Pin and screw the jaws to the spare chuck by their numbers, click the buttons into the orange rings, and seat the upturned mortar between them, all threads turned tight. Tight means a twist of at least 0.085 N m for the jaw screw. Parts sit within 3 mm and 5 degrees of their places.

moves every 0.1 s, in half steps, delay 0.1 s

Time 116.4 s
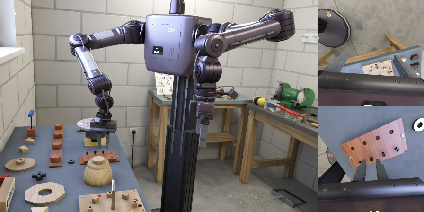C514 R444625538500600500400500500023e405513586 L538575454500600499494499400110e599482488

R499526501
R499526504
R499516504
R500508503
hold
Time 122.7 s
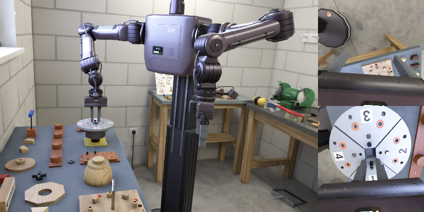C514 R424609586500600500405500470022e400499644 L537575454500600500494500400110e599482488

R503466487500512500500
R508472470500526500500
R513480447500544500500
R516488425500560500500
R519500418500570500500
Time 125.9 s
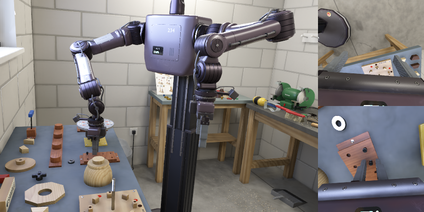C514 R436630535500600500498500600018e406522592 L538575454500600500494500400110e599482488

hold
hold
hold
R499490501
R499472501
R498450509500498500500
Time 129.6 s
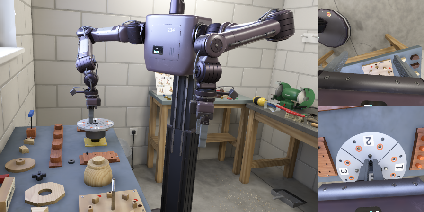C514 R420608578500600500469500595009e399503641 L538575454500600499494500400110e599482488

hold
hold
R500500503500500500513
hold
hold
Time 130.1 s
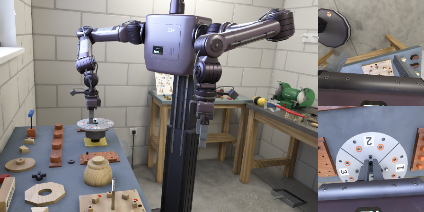C514 R420609578500600500469500595009e399503640 L538575454500600500494500400110e599482488

hold
hold
hold
R501490501
R501474501
R503464487500502500500
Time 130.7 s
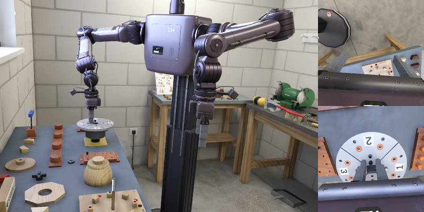C514 R420608579500600500469500595022e399503641 L537575454500600500494500400110e599482488

R507468466500508500500e489496461
R511482437500514500500e482500427
R512496411500518500500
R517512400500522500500
R518524398500524500500
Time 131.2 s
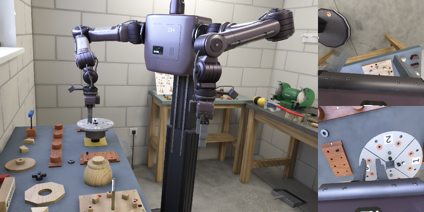C514 R422603562500600500481500598022e396503628 L537575454500600499494499400110e599482488

R519534404500524500500
R516544413500524500500
R513554423499524501500
R511564437499522501500
R506560457497518500500
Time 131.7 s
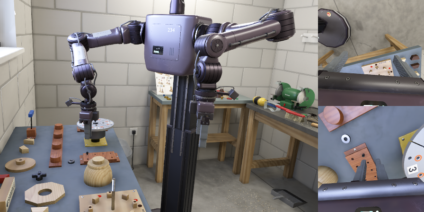C514 R427617536500600501506499600022e401515596 L538575454500600499494500400110e599482488

R502548480497514500500
R500530497
R500512503500502500500
hold
hold
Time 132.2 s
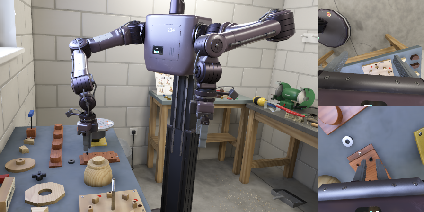C514 R427625533500600500513500599022e404519593 L538575454500600499494499400110e599482488

hold
R499512501
R497524503
R499524504
R500516503
R500508503
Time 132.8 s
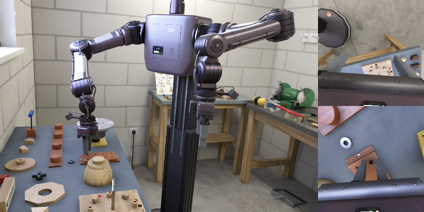C514 R427629533500600500512500599022e405521592 L538575454500600500494500400110e599482488

R500502503
Re500494494
hold
R500498503
R500498503500500500478
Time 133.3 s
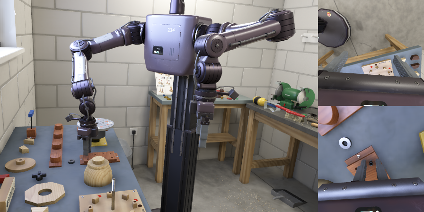C514 R427630533500600500512500599022e405521592 L538575454500600500494500400110e599482488

hold
hold
hold
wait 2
R500496503
R500484503
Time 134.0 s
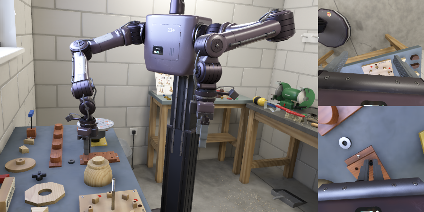C514 R427630533500600500512500599009e405521592 L538575454500600500494500400110e599482488

R499468504
R499448510500498500500
R501436520500494500500
R502430540500490500500
R505430561500484500500
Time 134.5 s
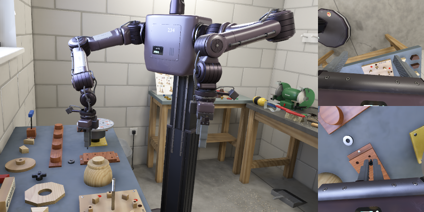C514 R427619534500600500510500599009e402516595 L538575454500600500494500400110e599482488

R507438576500480500500
R506448583501480499500
R507458589501478499500
R507464592500478500500e492470578
R508474596500478500500
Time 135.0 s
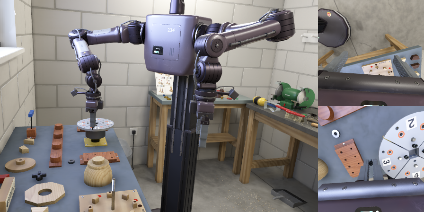C514 R429602557500600500490500600009e396505620 L538575454500600500494500400110e599482488

R508482596501478499500
R507494589501480499500
R507504576500482500500
R504514552500488500500
R503520530500492500500
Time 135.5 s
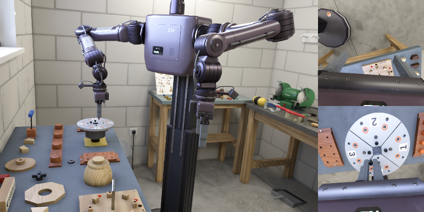C514 R431600580500600500472500596009e399502641 L538575454500600499494499400110e599482488

R501514511
hold
hold
hold
R503504503
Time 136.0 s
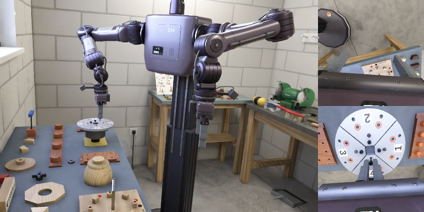C514 R431603582500600500469500595009e400502642 L537575454500600500494500400110e599482488

R503510503
R500512503
R500510503
R501508501
R501506501
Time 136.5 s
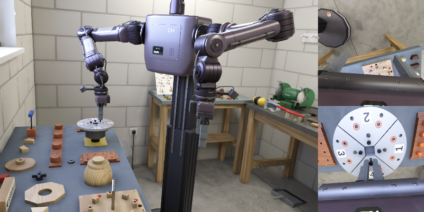C514 R431605582500600500470500595009e399503641 L537575454500600500494500400110e599482488

R500506503
R500504503
R501502501
hold
hold
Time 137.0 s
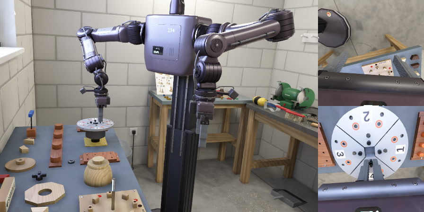C514 R431607582500600500469500595009e399504641 L538575454500600500494500400110e599482488

R500506503
R500512503
R501512501
R501508501
hold
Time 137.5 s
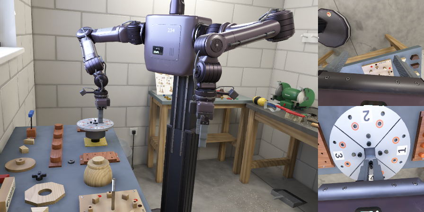C514 R431609582500600500470500595009e399505640 L538575454500600500494500400110e599482488

R500502503
hold
hold
R500502503500500500513
hold
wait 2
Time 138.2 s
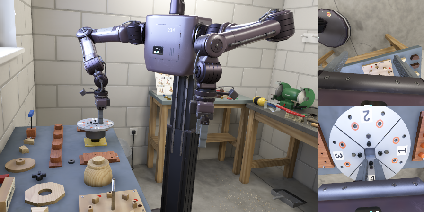C514 R431609582500600500469500595021e399505640 L538575454500600500494500400110e599482488

hold
hold
R501494501
R501488501
R500484503
R500484503
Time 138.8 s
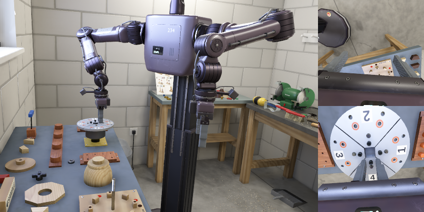C514 R431607582500600500469500595022e399504641 L538575454500600500494500400110e599482488

R501488501
R501494501
hold
hold
R489490503500510500540
R475480504500524500540
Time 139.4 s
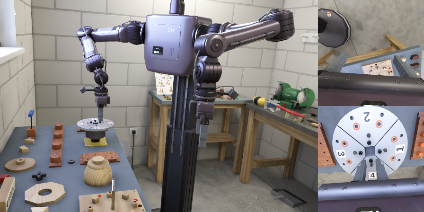C514 R431606582500600500470500595022e399504641 L538575454500600500494500400110e599482488

R456476504500544500540
R439478505500562500540
R427480507500572500540
R422482506500576500540
R420484506500578500540
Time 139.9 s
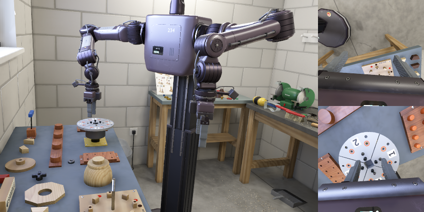C514 R418600583500600500515500599056e402500648 L538575454500600500494500400110e599482488

R421484505500578500500
R421486505500578500500
R420488506500578500500
R421490507500578500500
R422490506501578501500e491494486
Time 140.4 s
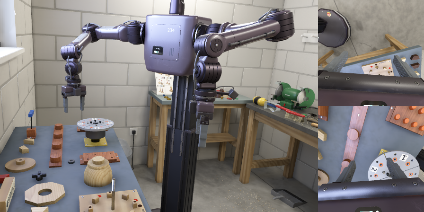C514 R395596584500600500579500562082e403499652 L537575454500600499494500400110e599482488

R421490505501576501500
R419490503499576501500
R422494506500578500500
R421494507500578500500
R421496505500578503500
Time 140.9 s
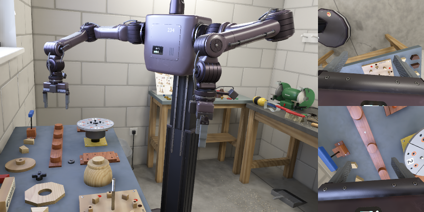C514 R371594585501600500599499484096e401498646 L537575454500600499494499400110e599482488

R421498505501578501500
R422500506500576500500e483504450
R425502506499576501500
R435504504500574503500
R449510506501568501500
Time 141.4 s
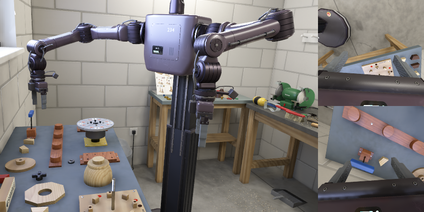C514 R350594586500600500567499426096e398500637 L537575454500600499494499400110e599481488

R468512503500550500500
R482512502499530501500
R493508502499514501500
hold
hold
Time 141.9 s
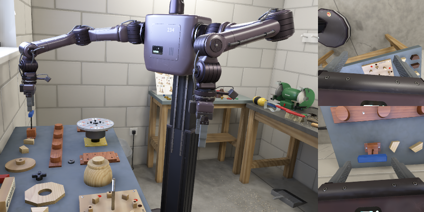C514 R341598586500600500531500405096e397503629 L537575454500600499494499400110e599482488

hold
hold
hold
R506496500
hold
hold
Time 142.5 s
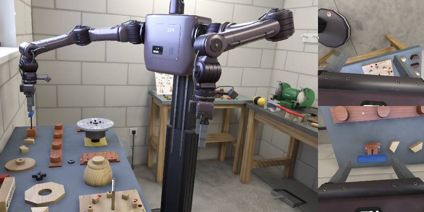C514 R342597586500600500532500405096e397503630 L537575454500600499494499400110e599482488

R501498501
hold
R503506500499502501500
R504518498493502502500
R504528498493502502500
R503532500
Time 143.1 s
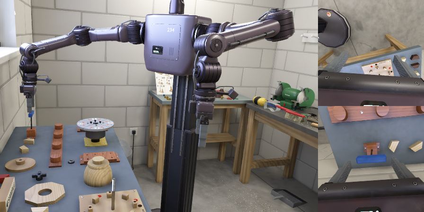C514 R342599586499600497531498405096e397504631 L537575454500600500494500400110e599482488

R503532500
R503532500
R503534500
R501532499
R503526500
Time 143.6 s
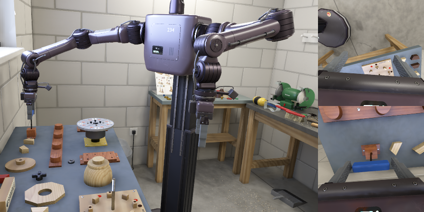C514 R342610585499600496530497405096e397509627 L537575454500600499494499400110e599482488

R503518500
R503510503
hold
hold
R503498500
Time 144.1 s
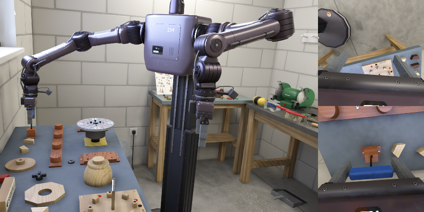C514 R342614585499600496530497405096e397510626 L537575454500600499494499400110e599482488

hold
R501498501500500500460
R503498503500500500460
R504498501500500500460
hold
R503498503499500501460
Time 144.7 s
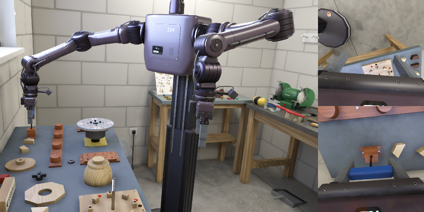C514 R342614585499600496530497405080e397510625 L537575454500600499494499400110e599482488

R501498501499500501490
R501492501500500500490
R504480501500500500490
R504466501
R501454501
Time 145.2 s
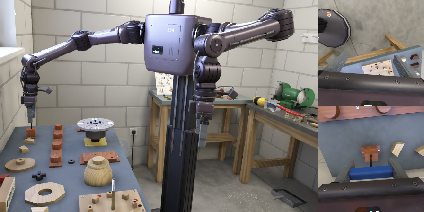C514 R342610585498600496530497405079e397508628 L537575454500600499494500400110e599482488

R503454503e493478502
R503462503
R503474500
R503488500
hold
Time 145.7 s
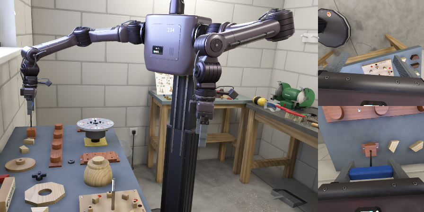C514 R342602585499600496530496405079e397504630 L537575454500600499494499400110e599482488

hold
R507488501500488500500
R513478501500472500500
R520472499500448500500
R530470497501426499500
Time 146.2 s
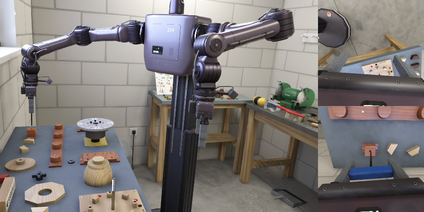C514 R343599585499600496545496411079e397503632 L537575454500600499494499400110e599482488

R542470495503410500500
R549472493501402501500
R553474494500400500500
R555476493500400500500
R558478492500400500500
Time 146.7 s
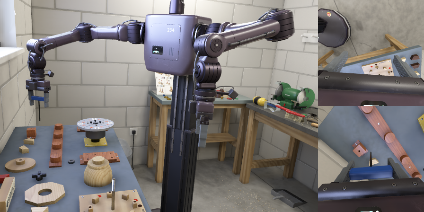C514 R355592583502600498598497479079e398499638 L537575454500600499494499400110e599482488

R555480493500400500500e500488508
R555480493500400500500e500484508
R556482491500402500500
R556482491501402501500
R556484494500400500500
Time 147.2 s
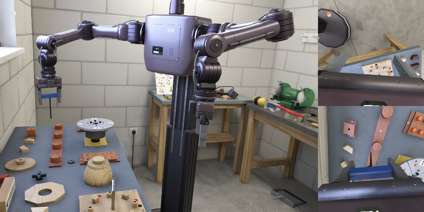C514 R370587580503600500574498568079e399496643 L537575454500600499494500400110e599482488

R555486493500400500500
R556486491499400501500
R556486491499400501500
R556486491499400499500
R556488491499400499500
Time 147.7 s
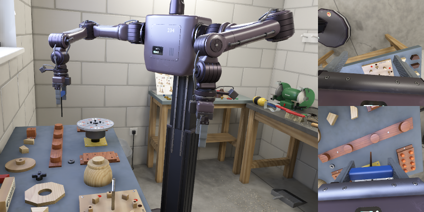C514 R385584578500600502487498599079e401495646 L537575454500600499494499400110e599482488

R556488491500400500500e497494497
R558490492500400500500e497492492
R559490491499400499500e497494492
R556492491499400499500
R556494491499400499500
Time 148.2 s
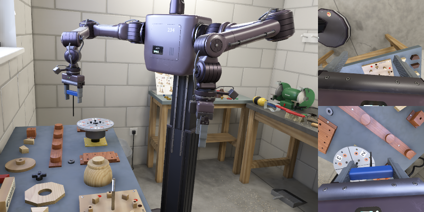C514 R401581575499600501411499546079e401494646 L537575454500600500494500400110e599482488

R558496492500400500500
R555496493500400500500
R550498491500400497500
R545502495500400497500e492494476 Le494498498
R538506496499404499500
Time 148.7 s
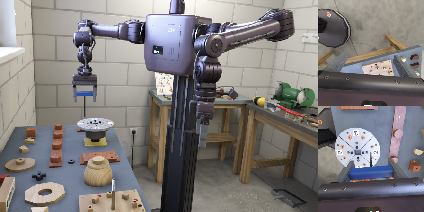C514 R416581572500600500417500445079e399494641 L538575454500600499494500400110e599481488

R530506497499412499500
R518508500500436500500
R510510501500460500500
R506506502500480500500
hold
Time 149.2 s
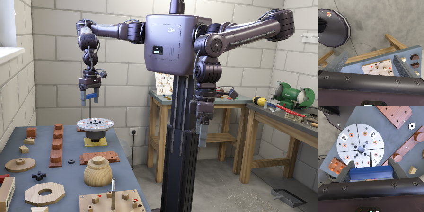C514 R421583571500600500456500410079e398494638 L537575454500600499494499400110e599481488

hold
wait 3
R497500503
hold
R500500503
hold
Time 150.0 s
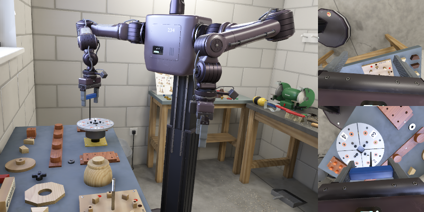C514 R420583572500600500456500410079e398495639 L537575454500600500494500400110e599481488

hold
R501504520
R501510535
R499516537
R499518526
R499514513
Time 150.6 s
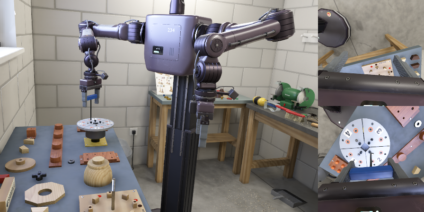C514 R420586578500600500456500410079e400495644 L538575454500600499494499400110e599481488

R500510506
R501508501
R501506501499500501500
hold
hold
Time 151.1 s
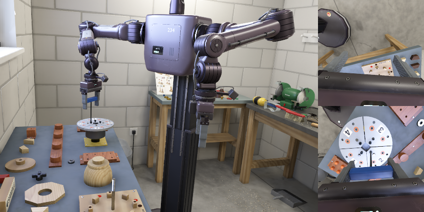C514 R420588578500600500456500410079e400496645 L537575454500600500494500400110e599481488

hold
hold
R501500501501522499500
R501500501501548499500
R500500503500576500500
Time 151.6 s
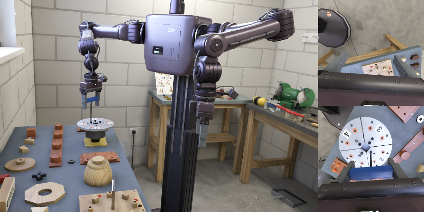C514 R420588578500600500446500416079e400496645 L537575454500600499494499400110e599481488

R500500503500598500500
R500500503500606500500e497498492
R500500503500608500500
R500500503500608500500
R501500501501608501500
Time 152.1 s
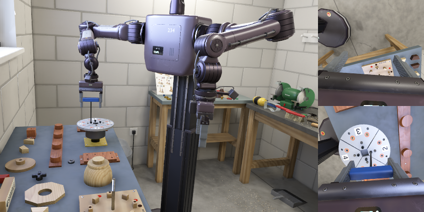C514 R420588578500600500400500494079e400496645 L538575454500600500494500400110e599482488

R501500501501608501500
R500500503500608500500
R500500503500608500500e497498497
R500500503500608500500
R500500503500608500500
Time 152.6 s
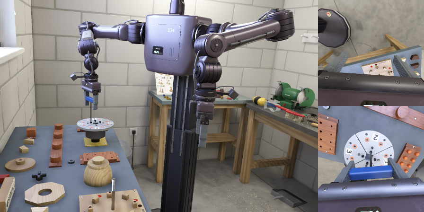C514 R420589578500600500452500588079e400497645 L538575454500600499494499400110e599482488

R501500501500608500500
R501500501501608501500
R501500501500608500500e497496495
R500500503500608500500
R500500503500608500500
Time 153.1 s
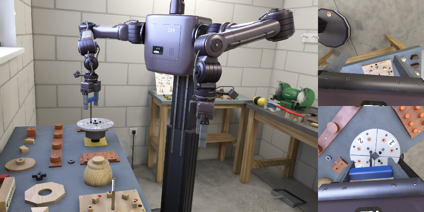C514 R420589578501600500542499591079e400497645 L537575454500600500494500400110e599481488

R501500501500608500500
R501500501500608500500
R501500501500606500500
R500500503500606500500
R500500503500608500500e498498496
